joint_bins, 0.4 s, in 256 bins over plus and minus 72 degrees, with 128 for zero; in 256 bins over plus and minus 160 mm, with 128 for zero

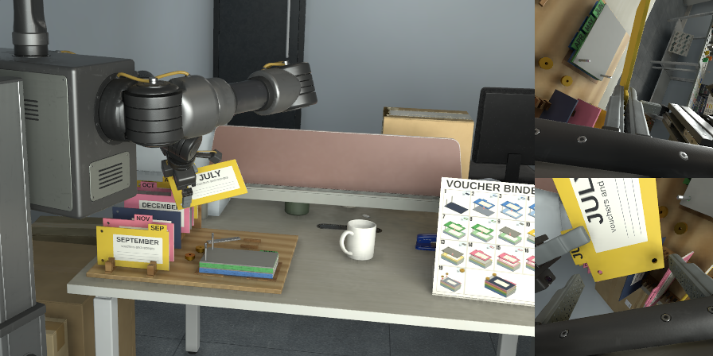R joints 94 20 -109 124 -50 -48 42, 517 -30 983, 59 41 -70, -42 -59 -69, 110. L joints 90 11 -103 60 -47 47 -69, 592 -24 1001, -29 -69 -66, -59 -42 69, 3. Torso joints 771. Base. Camera -981 -974 1489, 87 41 -27, 43 -90 3

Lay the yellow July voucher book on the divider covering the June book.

126 129 128 127 130 128 124 255 128 128 128 128 128 128 128 0 128 128 128 128
